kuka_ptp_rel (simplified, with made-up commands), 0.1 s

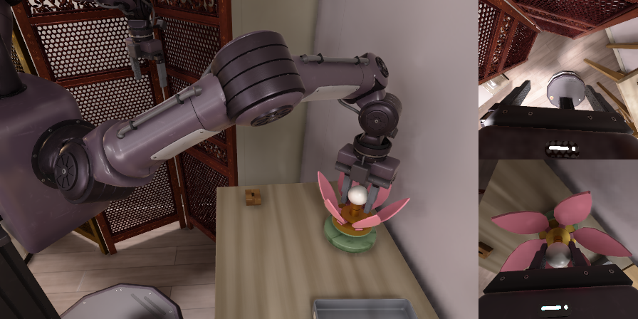R joints -30 130 6 78 -72 40 99, 449 -543 103, -7 0 -100, -5 -100 0, 41. L joints 149 22 -131 95 -75 52 150, 479 146 237, 0 0 -100, 0 -100 0, 110. Torso joints 545. Base. Camera -109 -655 577, 65 51 -57, 60 -80 -3

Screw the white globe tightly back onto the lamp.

R: PTP_REL {A1 0.16, A2 -0.13, A3 -0.57, A4 -0.22, A5 0.65, A6 0.78, A7 11.04}
R: GRIP(35.5)
L: PTP_REL {A1 -0.06, A2 0.04, A3 0.03, A4 0.08, A5 0.06, A6 -0.09, A7 0.10}
